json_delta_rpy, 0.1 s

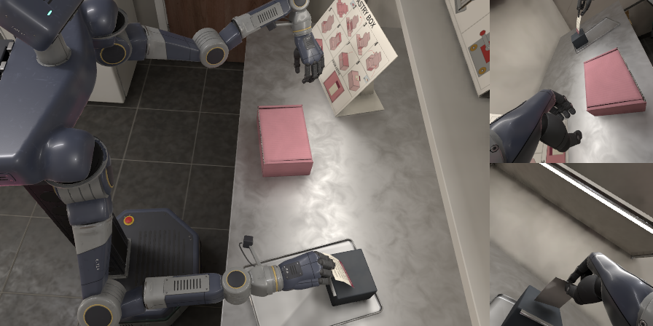R 621 -346 172, 79 11 -61, 60 8 80, 0, tips 15 43 123, 17 52 125, 6 44 64, -10 41 57, -21 41 51. L 646 310 172, -1 1 -100, -42 91 2, 33, tips 15 -23 124, 21 -71 125, 4 -71 125, -12 -72 121, -28 -74 109. Base. Camera 373 -672 1130, 5 55 -83, 100 -6 2

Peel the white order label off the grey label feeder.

{"right": {"position": {"x": -5.1, "y": -0.1, "z": 12.7}, "rotation": {"roll": -0.1, "pitch": 1.3, "yaw": -0.1}, "little": {"little_x": -0.4, "little_y": 1.5, "little_z": -0.1}}}
